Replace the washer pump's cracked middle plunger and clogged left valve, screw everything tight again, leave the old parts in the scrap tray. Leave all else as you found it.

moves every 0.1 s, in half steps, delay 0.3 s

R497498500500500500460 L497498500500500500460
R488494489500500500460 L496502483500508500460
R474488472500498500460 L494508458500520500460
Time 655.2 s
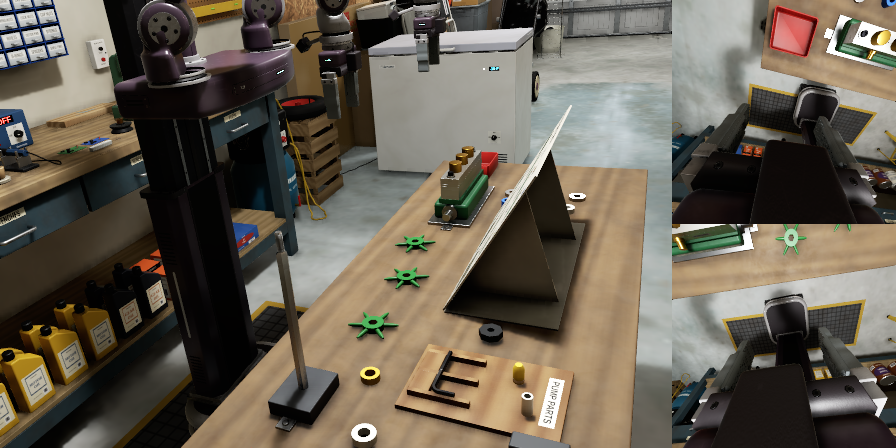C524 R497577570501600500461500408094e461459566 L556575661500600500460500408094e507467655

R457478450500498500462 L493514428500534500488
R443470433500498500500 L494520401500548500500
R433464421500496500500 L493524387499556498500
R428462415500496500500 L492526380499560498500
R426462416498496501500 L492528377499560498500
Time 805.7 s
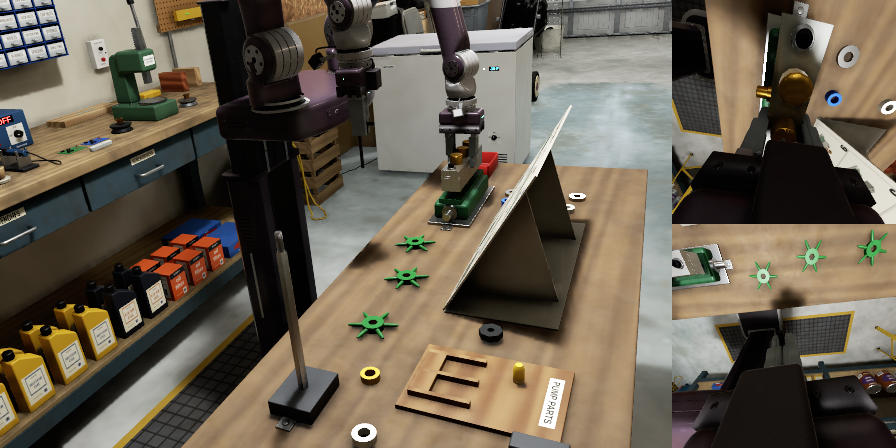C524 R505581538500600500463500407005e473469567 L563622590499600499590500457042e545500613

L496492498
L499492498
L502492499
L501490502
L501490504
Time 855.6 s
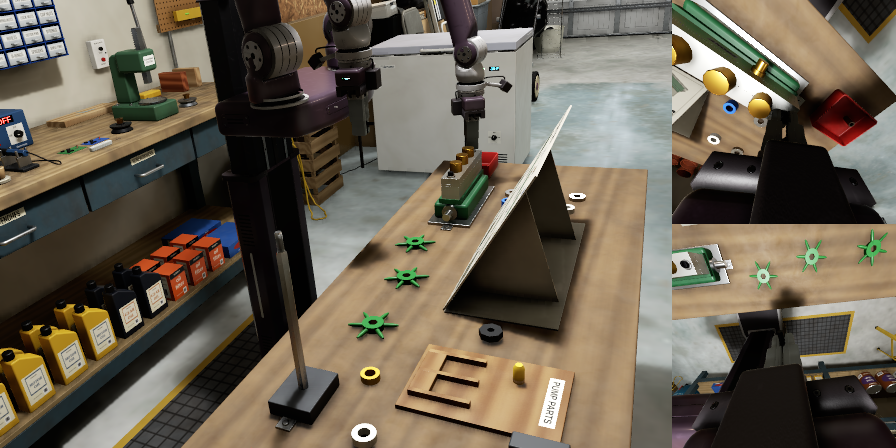C524 R505581538500600500463500407005e472469567 L573618611500600500511500599010e551496627

hold
L500500503500486500510
L500500503500466500507
L500500503500430500500
L500500503500398500500
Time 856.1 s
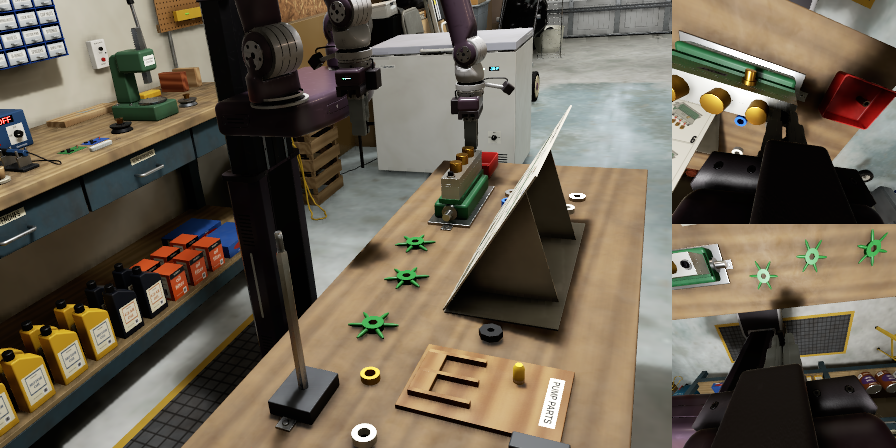C524 R505581538500600500463500407005e472469567 L573618611500600500531500595010e551496627

L500500503500382500500
L500500503500380500500
L500500503500380500500
L501498502500380500500
L498496501500380500500
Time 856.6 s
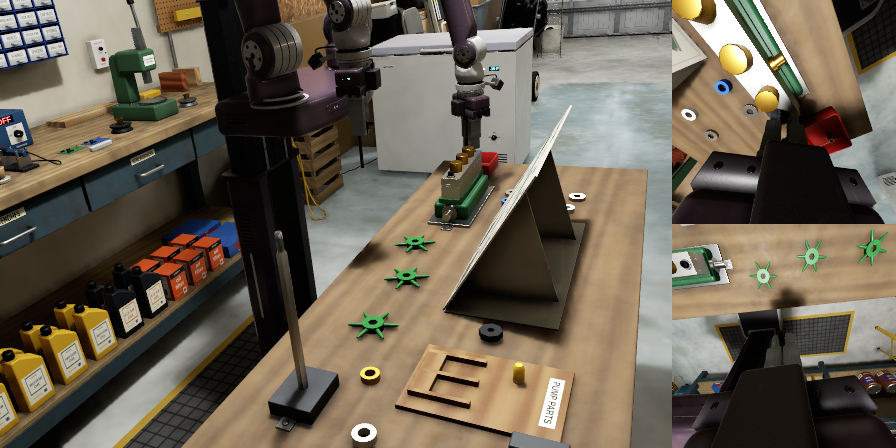C524 R505581538500600500463500407005e472469567 L573618611500600500454500589017e551496627

L498498501500382500500
L498498501500382500500
L498498501500382500500
L498498501500382500500
L498498501500382500500
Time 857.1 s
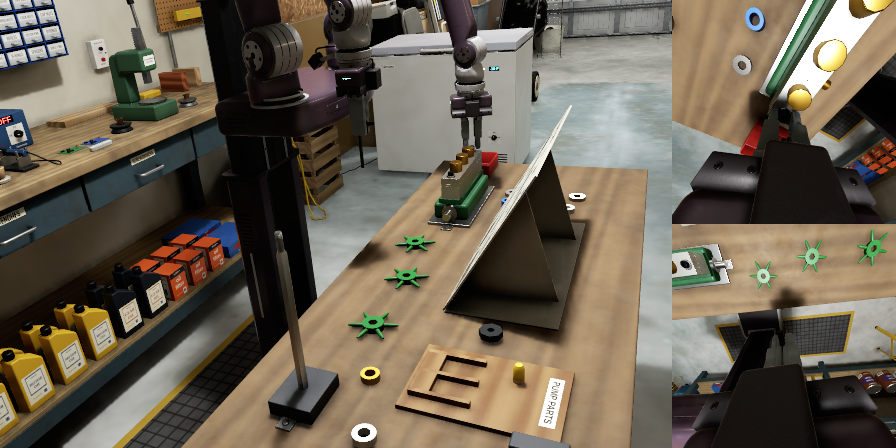C524 R505581538500600500463500407005e472469567 L573618611500600500400500499017e551496627

L498498501500382500500
L498500501500382500500
L498500501500382500500
L498498501499382498500
L498498501499380498500
